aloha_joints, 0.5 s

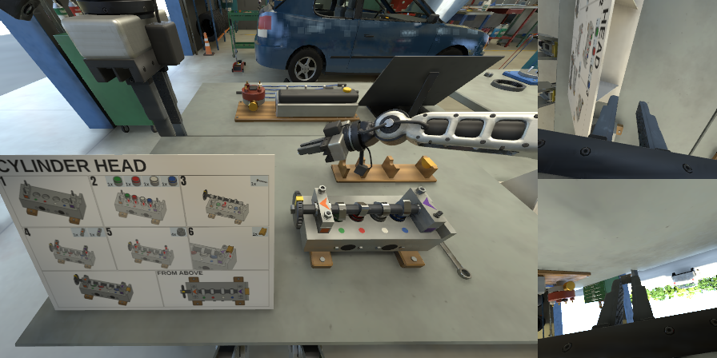R joints 96 52 -112 101 -53 19 -42, 527 -99 118, 39 74 -55, -88 47 0, 12. L joints 127 41 -97 108 -59 98 -21, 367 150 292, 0 1 -100, 100 3 0, 26. Torso joints 378. Base. Head 0 47. Camera 120 0 430, 68 0 -73, 0 -100 0
[2.213, 0.717, -1.698, 1.885, -1.023, 1.716, -0.363, 0.24, 1.670, 0.901, -1.962, 1.759, -0.932, 0.337, -0.739, 0.11, 0.378, 0.000, 0.000, 0.000, 0.000, 0.821]

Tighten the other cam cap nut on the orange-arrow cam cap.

[2.318, 0.374, -1.817, 1.737, -0.879, 1.530, 0.639, 0.24, 1.629, 1.354, -1.789, 1.924, -0.709, 0.802, -1.176, 0.00, 0.377, 0.000, 0.000, 0.000, 0.000, 0.819]
